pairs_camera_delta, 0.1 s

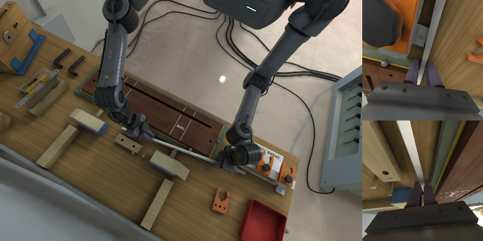R -140 75 818, 40 52 75, 31 -85 42, 12. L 165 184 812, -31 33 89, -31 85 -43, 24. Base. Camera 812, 11 -41 -90

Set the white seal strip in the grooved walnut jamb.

R: position x=+0 y=+0 z=+0 grip=-12 | L: position x=+0 y=+0 z=+0 rotation rx=+0.0 ry=+0.0 rz=+0.0 grip=-24 | base forward=+0 left=+0 turn_left=+0.0
